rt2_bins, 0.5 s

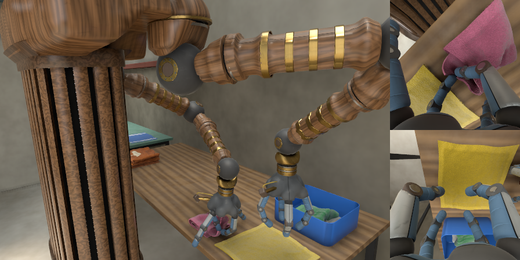R 394 -353 149, 0 0 -100, 77 64 0, 70, tips 0 -45 179, 45 0 179, 0 45 179, -45 0 179. L 347 -105 18, 0 14 -99, 1 99 14, 1, tips 0 13 172, 138 0 164, 0 -8 170, -134 0 167. Base. Camera -314 -770 649, 62 76 -22, 77 -64 -4

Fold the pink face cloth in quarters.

0 128 128 128 128 128 128 163 128 128 128 128 128 128 128 128 128 128 128 128 128 133 128 139 128 128 255 128 125 128 119 128 134 128 130 128 132 128 131 128 128 128
